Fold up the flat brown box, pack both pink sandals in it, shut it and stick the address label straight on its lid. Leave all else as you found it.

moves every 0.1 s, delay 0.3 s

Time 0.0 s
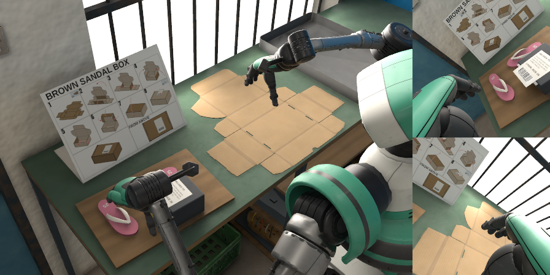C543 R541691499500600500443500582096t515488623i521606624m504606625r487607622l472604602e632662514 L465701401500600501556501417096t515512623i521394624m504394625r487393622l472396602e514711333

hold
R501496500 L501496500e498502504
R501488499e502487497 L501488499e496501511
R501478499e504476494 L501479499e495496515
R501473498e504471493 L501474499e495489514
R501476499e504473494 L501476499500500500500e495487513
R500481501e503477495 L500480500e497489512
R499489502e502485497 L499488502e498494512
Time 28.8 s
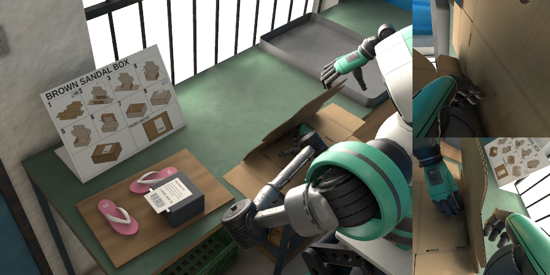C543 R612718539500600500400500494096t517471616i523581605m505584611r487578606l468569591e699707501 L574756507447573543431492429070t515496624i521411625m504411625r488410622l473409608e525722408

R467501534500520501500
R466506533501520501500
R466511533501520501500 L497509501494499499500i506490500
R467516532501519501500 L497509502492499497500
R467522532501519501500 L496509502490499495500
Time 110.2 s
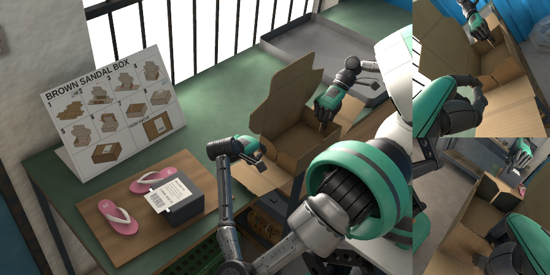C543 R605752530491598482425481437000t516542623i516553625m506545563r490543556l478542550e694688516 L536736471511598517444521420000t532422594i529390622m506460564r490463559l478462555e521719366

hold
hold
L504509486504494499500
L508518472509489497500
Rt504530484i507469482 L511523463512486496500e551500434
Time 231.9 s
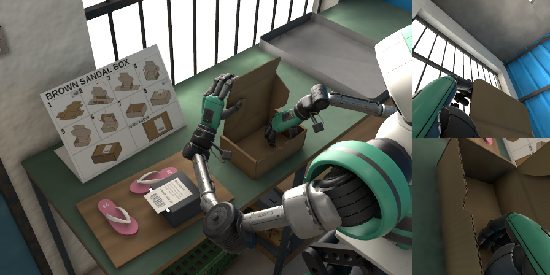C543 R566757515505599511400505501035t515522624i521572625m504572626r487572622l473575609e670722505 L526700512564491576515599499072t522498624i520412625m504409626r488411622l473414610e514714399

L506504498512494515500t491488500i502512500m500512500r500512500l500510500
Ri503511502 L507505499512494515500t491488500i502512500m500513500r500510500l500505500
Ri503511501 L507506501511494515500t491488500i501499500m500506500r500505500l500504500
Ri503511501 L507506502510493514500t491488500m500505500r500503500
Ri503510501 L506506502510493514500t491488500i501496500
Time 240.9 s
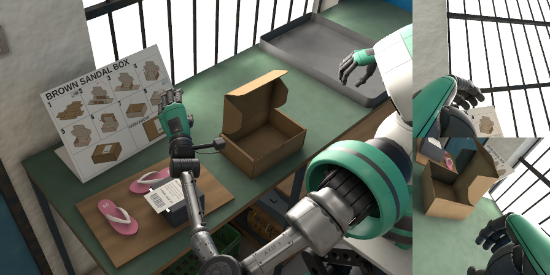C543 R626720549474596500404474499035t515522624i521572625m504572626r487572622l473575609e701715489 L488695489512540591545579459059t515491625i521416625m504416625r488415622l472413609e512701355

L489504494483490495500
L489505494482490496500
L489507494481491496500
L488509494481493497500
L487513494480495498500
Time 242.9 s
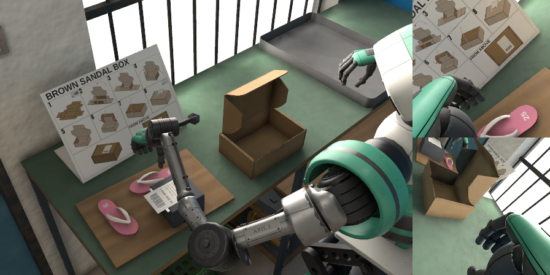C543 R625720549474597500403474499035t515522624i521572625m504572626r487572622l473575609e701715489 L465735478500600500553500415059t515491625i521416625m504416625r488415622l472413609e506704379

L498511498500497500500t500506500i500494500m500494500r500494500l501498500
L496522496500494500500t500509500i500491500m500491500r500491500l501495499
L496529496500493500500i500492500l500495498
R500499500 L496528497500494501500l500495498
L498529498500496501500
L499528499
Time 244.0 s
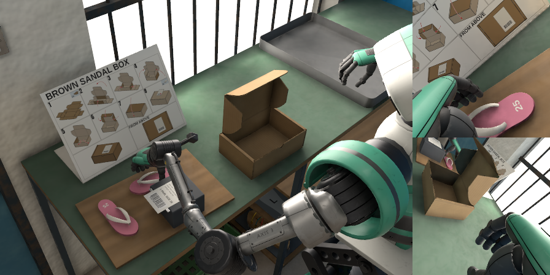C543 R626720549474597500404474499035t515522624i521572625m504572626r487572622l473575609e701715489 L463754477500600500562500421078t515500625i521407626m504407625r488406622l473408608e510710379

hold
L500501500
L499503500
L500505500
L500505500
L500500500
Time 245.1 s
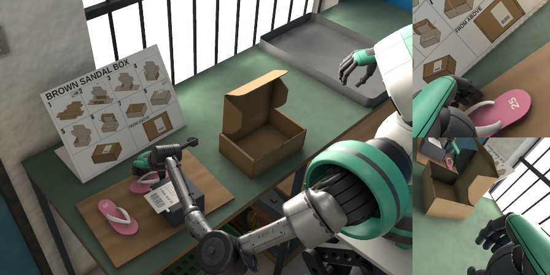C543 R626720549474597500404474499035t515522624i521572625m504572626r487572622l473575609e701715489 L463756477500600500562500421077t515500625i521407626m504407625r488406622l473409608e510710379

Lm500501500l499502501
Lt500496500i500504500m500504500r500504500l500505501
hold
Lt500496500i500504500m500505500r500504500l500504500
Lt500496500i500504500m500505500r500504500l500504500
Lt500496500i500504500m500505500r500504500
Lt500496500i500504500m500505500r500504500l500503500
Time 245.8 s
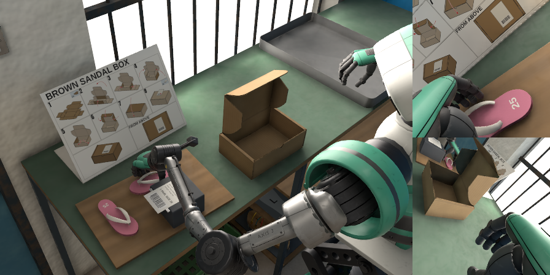C543 R626720549474596500404474499035t515522624i521572625m504572626r487572622l473575609e701715489 L463756477500600500562500421071t515496625i521410626m504410626r488410622l473414610e510710379

Lt500496500i500504500m500505500r500504500l500503500
Lt500496500i500505500m500505500r500505500l500503500
Lt500496500i500505500m500505500r500505500l500503500
Lt500496500i500505500m500505500r500505500l500503500
Lt500501500i500505500m500505500r500500499l500503500
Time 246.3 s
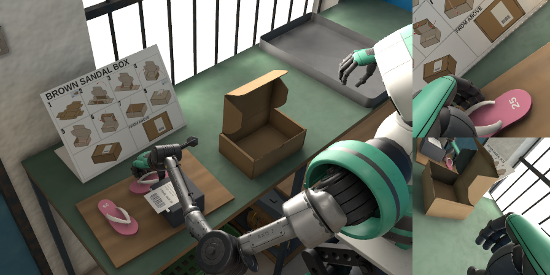C543 R626720549474596500404474499035t515522624i521572625m504572626r487572622l473575609e701715489 L463756477500600500562500421058t515490625i521417626m504417625r488417622l473420610e510710379

Li500505500m500505500l500503500
Li500505500m500505500r500499500l500503500
Li500505500m499500500l500503500
Lt500499500i500506500m500499500l500504500
Li500506500
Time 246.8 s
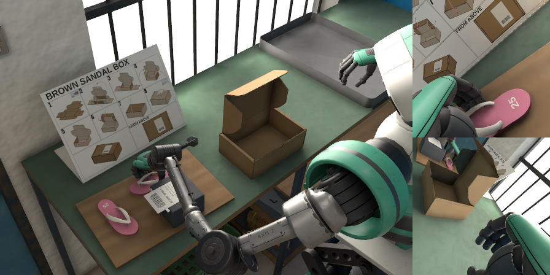C543 R626720549474596500404474499035t515522624i521572625m504572626r487572622l473575609e701715489 L463756477500600500562500421051t515491625i521423626m504424626r488418621l473425610e510710379

Li500506500l500504500
Lt500497500i500502500m500501500l500501500
Lt500490499i500504499m500503499r500501500
Lt501483499i500508498m500505499r500502500
Lt501481498i500510498m500505499
Lt501483498r500502500
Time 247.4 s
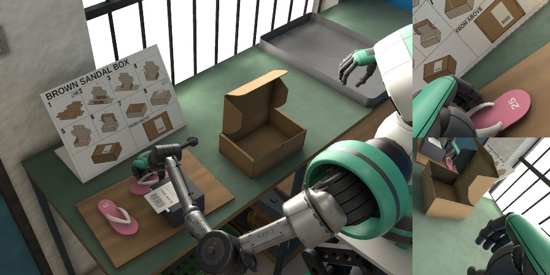C543 R626720549474596500404474499035t515522624i521572625m504572626r487572622l473575609e701715489 L463756477500600500562500421048t515489624i521428626m504424626r488419622l473430610e510710379

Lt501482497i500513497m500507498r500502500l500502500
Lr500502500
Lr500502500
hold
L501494500
L501484500
L499466500
L500451500
L502443500
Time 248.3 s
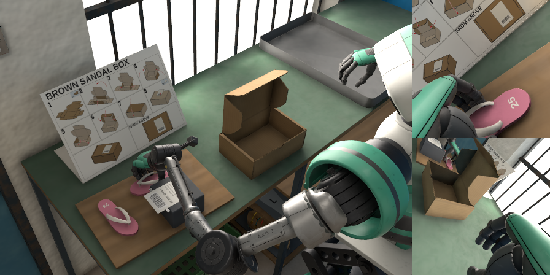C543 R626720549474597500404474499035t515522624i521572625m504572626r487572622l473575609e701715489 L464755477500600499562500421045t516488624i521429626m504425625r488421622l473432610e510709379

L506443499500501500500
L521456497500503499500
L538472493500506499500t500481498m500506499r500502499
L551489490500508499500
L555496489500508500500
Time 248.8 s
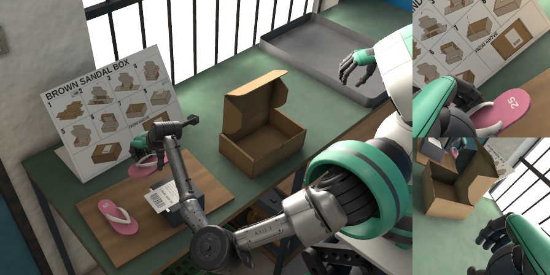C543 R626720549474597500404474499035t515522624i521572625m504572626r487572622l473575609e701715489 L465730476499600500561500421045t516488624i521429625m504425625r488421622l473432610e506703378

L557501489500509500500
L557502490500509499500
L557502491500508499500t501481497m500507499r500501500l500502500e503497484
L557502493500507499500e503498489
L558502499
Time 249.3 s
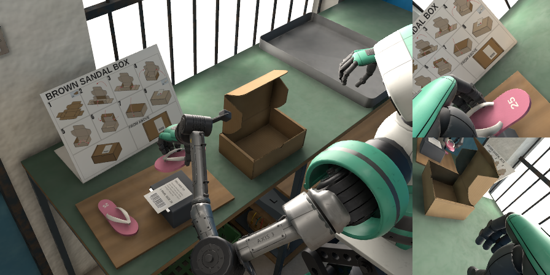C543 R626720549474596500404474499035t515522624i521572625m504572626r487572622l473575609e701715489 L491726471499600500549501413044t515487625i521430625m504426625r488423621l473432610e508702367

L557502508501499500500
L555504517502494501500
L553504524503492501500
L551503529503492501500
L550502532503493501500
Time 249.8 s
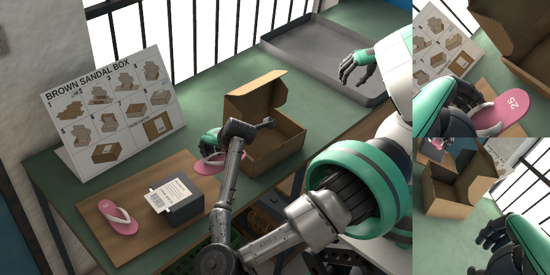C543 R626720549474597500404474499035t515522624i521572625m504572626r487572622l473575609e701715489 L517726469499600501544501410043t515487624i521430625m504426626r488424621l473433610e509705367

L547502535502494502500
L545502537502495502500
L540503540502496501500e522507556
L534505544502496501500e522502551
L522505541502496501500
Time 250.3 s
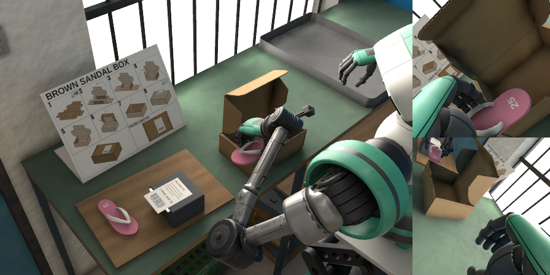C543 R625720549474597500403474499035t515522624i521572625m504572626r487572622l473575609e701715489 L542728483497600505555506417043t515487624i521430625m504426626r488424621l473433610e518719394

L512504533502497501500
L504503519
L501501507
hold
hold
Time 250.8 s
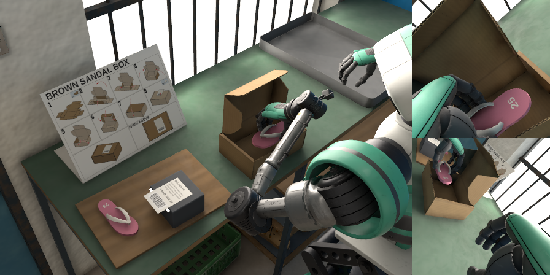C543 R626720549474597500403474499035t515522624i521572625m504572626r487572622l473575609e701715490 L557730503494600508561510421043t515487624i521430625m504426626r488424621l473433610e528720417

Lt502481497m500507498r500501500
L500500500
L498503502501500501500
L492510509503500503500
L487518515504500504500
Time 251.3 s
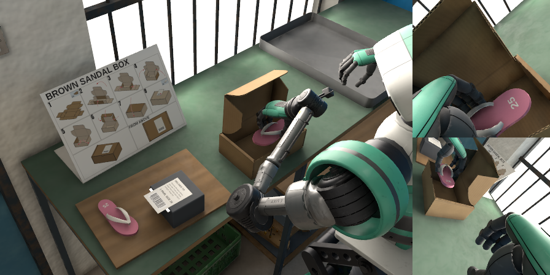C543 R626720549474597500404474499035t515522624i521572625m504572626r487572622l473575609e701715489 L558730505494599508561510422043t515487624i521430625m504426626r488424621l473433610e529720418

L485522518505500504500
L485523518506500504500
L487524516506500504500
L489527513504500503500
L493531508502500502500e501503494
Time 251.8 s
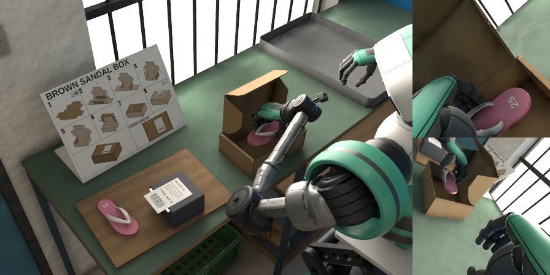C543 R626720549474597500404474499035t515522624i521572625m504572626r487572622l473575609e701715489 L553738511489598514561518422043t516487624i521430625m504426626r488424621l473433610e529721416

L496530504e501503494
L498524501501501501500
L499516500
L500508500
hold
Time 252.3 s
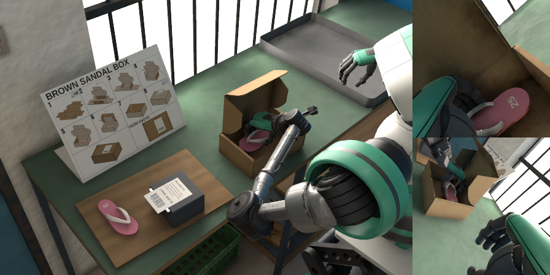C543 R626720549474596500404474499035t515522624i521572625m504572626r487572622l473575609e701715489 L549751517486597518560523423043t516487624i521430625m504426626r488424621l473433610e529722414

hold
L500500500
hold
hold
L500500500
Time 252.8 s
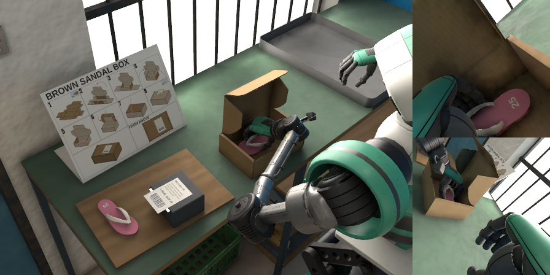C543 R626720549474596500404474499035t515522624i521572625m504572626r487572622l473575609e701715489 L548755517485597519559524423043t516486624i521429626m504426626r488424621l473433610e530723413

hold
hold
Lt500482497i499513497r500501500
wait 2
Lt500489499i500507499m500504499
Lt500498500i500501500m500501500r500500501
Lt500501500i500499500m500499500r500499500l500499500
Lt500501500i500499500m500498500r500498500l500498500
Lt500502500i500498500m500498500r500497500l500497500
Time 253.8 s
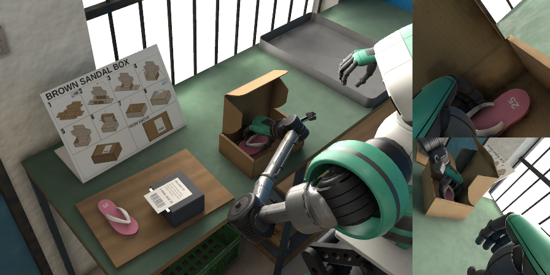C543 R626720549474596500404474499035t515522624i521572625m504572626r487572622l473575609e701715489 L548754517485597519559524423045t516487624i521429626m504426626r488424621l473433610e530723413

Lt500502500i500498500m500498500r500497500l500497500
Lt500506500i500490500m500493500r500493500l500490500
Lt500504500i500491499r500495500l500486500
Lt499501500m500496499
Lt499498500l500493499
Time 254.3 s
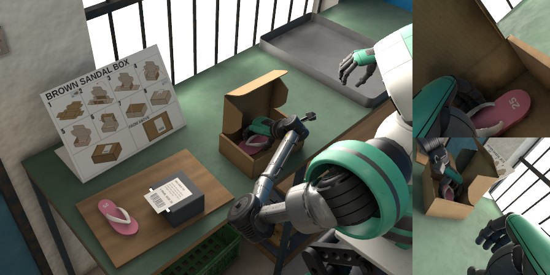C543 R626720549474597500404474499035t515522624i521572625m504572626r487572622l473575609e701715489 L548755517485597519559524423053t516491624i521423626m504421626r488420621l472428610e530723413

Lt499496500
hold
hold
Lt500499500
hold
hold
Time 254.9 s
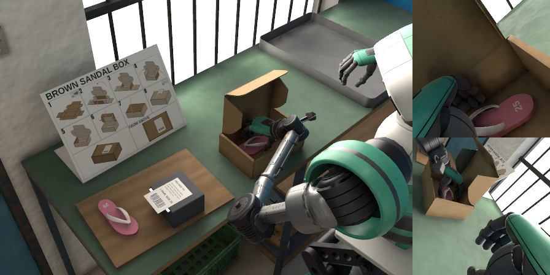C543 R626720549474597500404474499035t515522624i521572625m504572626r487572622l473575609e701715489 L548755517485597519559524423057t515490624i521417625m504417625r488417621l472415609e530723413

L501492498
L505472493
L509457484499500498500
L511456472496501496500
L510464461493501495500e489495491
L507472453491502494500e487496485
L499479450492503494500e485497477
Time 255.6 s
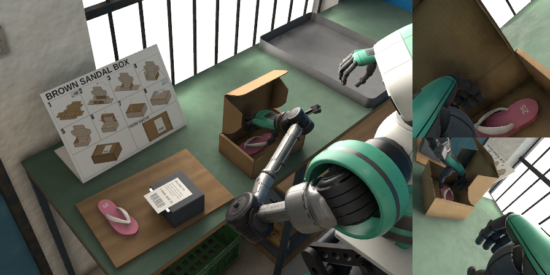C543 R626720549474596500404474499035t515522624i521572625m504572626r487572622l473575609e701715489 L551743512487597519560523423057t515489624i521417625m504417625r488417621l472415609e529722413

L482487452493504495500e481496464
L467493456495504497500e477491453
L458495460496504498500
L454497462497505498500
L451497466497507498500
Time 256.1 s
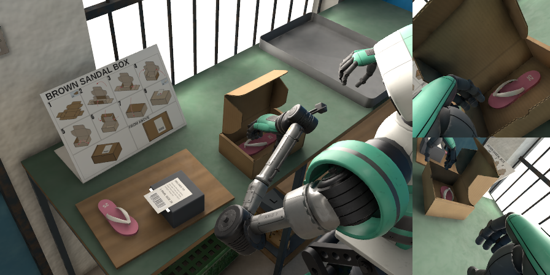C543 R626720549474596500404474499035t515522624i521572625m504572626r487572622l473575609e701715489 L549732489496600508557509418057t515489624i521417625m504417625r488417621l472415609e521721402

L449497469496509498500
L448496473496511498500
L449496478497513498500
L454495484498517499500
L461495490499519500500
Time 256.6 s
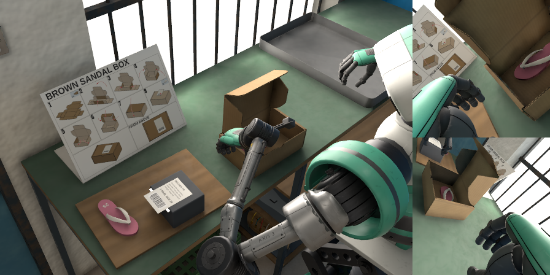C543 R626720549474596500404474499035t515522624i521572625m504572626r487572622l473575609e701715489 L525730472499600502546502411057t515489624i521417625m504417625r488417621l472415609e511710374

L467495495499520500500
L470495498500520500500
L472495499500520499500
L472496499500520499500
L473497499500520500500
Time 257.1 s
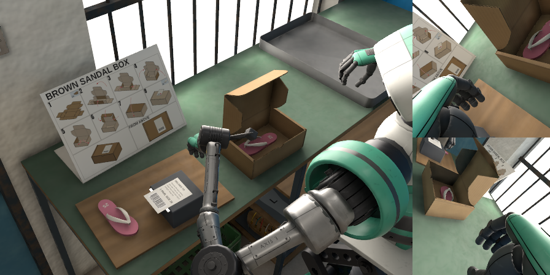C543 R626720549474596500404474499035t515522624i521572625m504572626r487572622l473575609e701715489 L503728466500600500513500401057t515489624i521417625m504417625r488417621l472415609e507694359

L473496499500520500500
L474496499500521500500
L473496499499521500500
L472497499499520500500
L472496499500520500500
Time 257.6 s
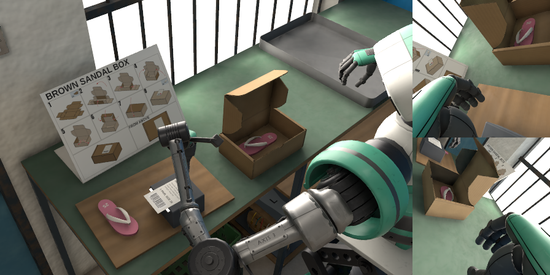C543 R626720549474597500404474499035t515522624i521572625m504572626r487572622l473575609e701715489 L490726466501600500482500402057t515489624i521417625m504417625r488417621l472415609e506695363

L473496499500520500500
L473496499500520500500
L473496499499520500500
L476496499500519501500
L481496499500515501500
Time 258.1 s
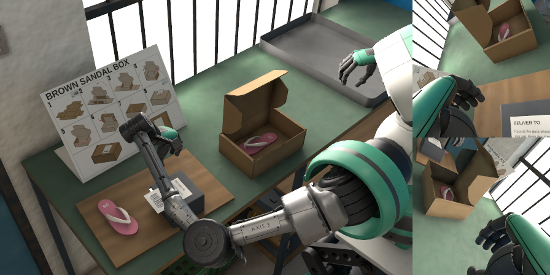C543 R626720549474597500403474499035t515522624i521572625m504572626r487572622l473575609e701715489 L474724466501600500445501416057t515489624i521417625m504417625r488417621l472415609e502696381

L488497499500510501500
L494498499
hold
hold
L500500500
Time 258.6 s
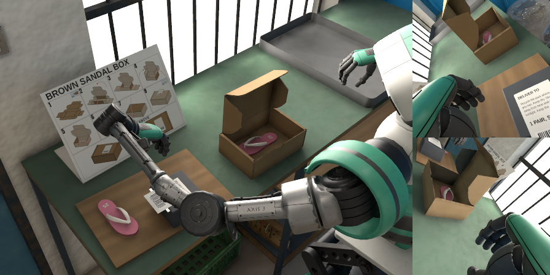C543 R626720549474597500403474499035t515522624i521572625m504572626r487572622l473575609e701715489 L466723466500600500428500431057t515489624i521417625m504417625r488417621l472415609e501691393

B500502500
B500512500
B499524500
L497501497500500499500 B498532500
B498529501
B499518501
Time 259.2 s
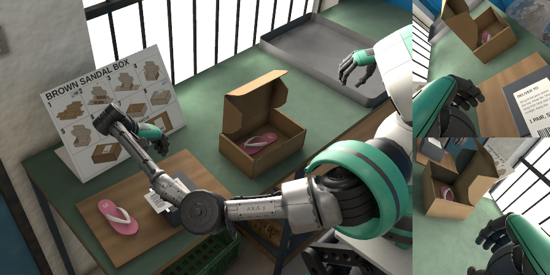C543 R625720549473596500404473499035t515522624i521572625m504572626r487572622l473575609e700715488 L465722465499600500428499431057t515489624i521417625m504417625r488417621l472415609e500691392

B500511500
B500517499
B499528500
B499532500
B499526501
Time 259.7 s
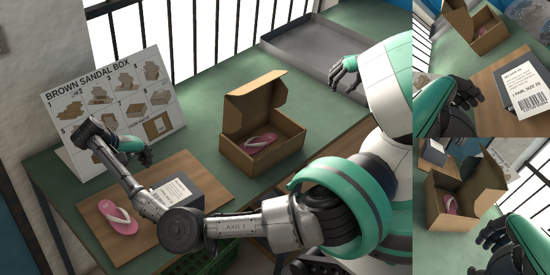C543 R615720540474597500404474499035t515522624i521572625m504572626r487572622l473575609e690715479 L455723456500600500428500431057t515489624i521417625m504417625r488417621l472415609e490691383

B499515500
B499512500
B499520499
L502498502 B499530500
B499530500
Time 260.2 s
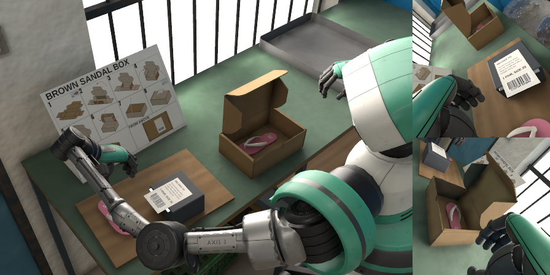C543 R605719530475597501403475498035t515522624i521572625m504572626r487572622l473575609e682715472 L445724446501600500428501431057t515489624i521417625m504417625r488417621l472415609e481691375

B500522501
hold
hold
hold
hold
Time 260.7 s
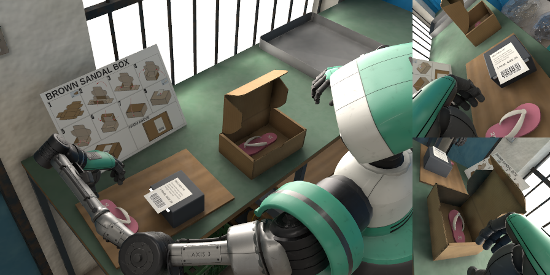C543 R596719522474597501403475498035t515522624i521572625m504572626r487572622l473575609e674715464 L436724438501600500428501431057t515489624i521417625m504417625r488417621l472415609e473691368

hold
hold
hold
hold
hold
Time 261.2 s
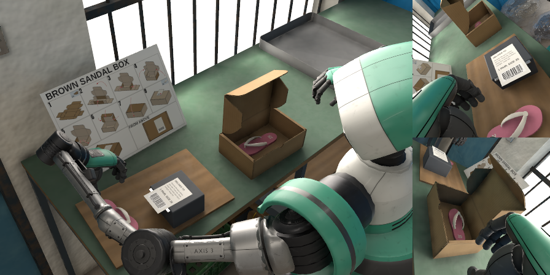C543 R597720523474597500403474498035t515522624i521572625m504572626r487572622l473575609e673715464 L438723440500600500428500431057t515489624i521417625m504417625r488417621l472415609e473691368

hold
L499517499t500503500i500497500m500497500r500497501l500497500
L499532499t500506500i500494500m500493500r500493501l500495500
L500534500t500506500m500494500r500494500
L500523501
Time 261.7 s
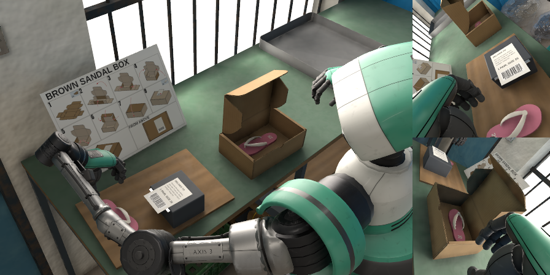C543 R598720524474596500404474499035t515522624i521572625m504572626r487572622l473575609e673715464 L438722440500600500428500431057t515489624i521417625m504417625r488417621l472415609e473691368

L501511501l500499500
L501504500
hold
hold
L500511501500499500500t500502500i500497500m500498500r500498500l500497499
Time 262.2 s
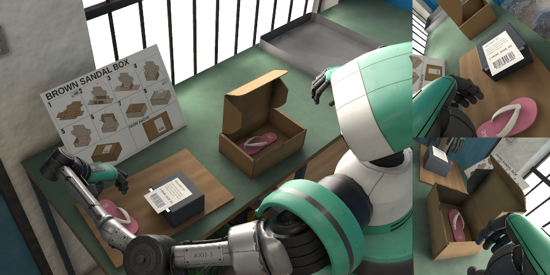C543 R598720524474596500404474499035t515522624i521572625m504572626r487572622l473575609e673715464 L438735441500600500428500431069t515496624i521411625m504411625r488410621l472409609e475695368

L501522502500497500500t500504500i500495500m500496500r500496500l500495498
L502529503500496500500
L501528502l500498499
L501529501500498500500
L501528501
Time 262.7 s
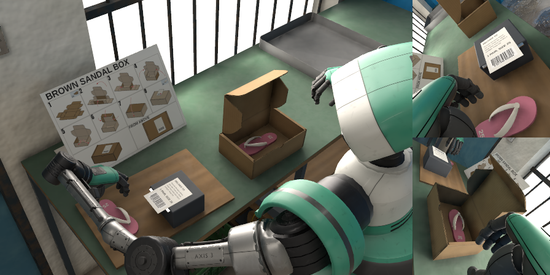C543 R598720524474596500404474499035t515522624i521572625m504572626r487572622l473575609e673715464 L438739441500600500429500429074t515498624i521408625m504409625r488408622l472407608e475697368

L501522500
L500515500
L499507500
L500503500
hold
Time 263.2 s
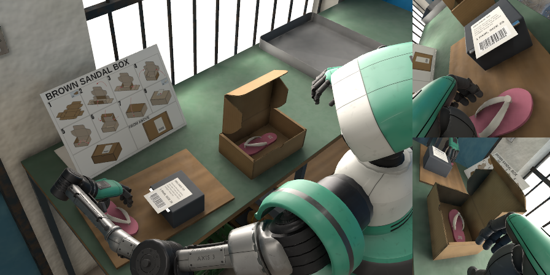C543 R598720524474597500404474499035t515522624i521572625m504572626r487572622l473575609e673715464 L439754442501600500432500427078t515500624i521407625m504407625r488406621l473408608e478702369

hold
hold
L500501500
L500503500
L500505500
L500505500
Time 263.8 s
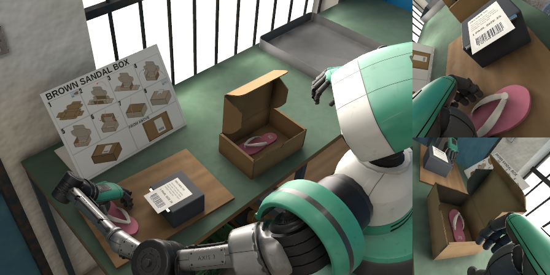C543 R598720524474597500404474499035t515522624i521572625m504572626r487572622l473575609e673715464 L438755442500600500432500427078t515500624i521407625m504407625r488406621l473408608e478702369

L500499499
Lm500499501
hold
hold
hold
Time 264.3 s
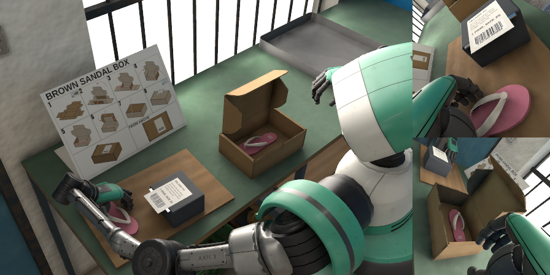C543 R598720524474597500404474499035t515522624i521572625m504572626r487572622l473575609e673715464 L438756442501600500432500427078t515500624i521407625m504407625r488406621l473408608e478702369

hold
Lt500495500i500506500m500505500r500505500l500506501
Ll500506501
Lt500495500i500506500m500505500r500505500
L500500500t500496500i500506500m500505500r500505500l499499499
Lt500496500i500506500m500505500r500505500l499497498
Lt500496500i500506500m500505500r500505500l499497498
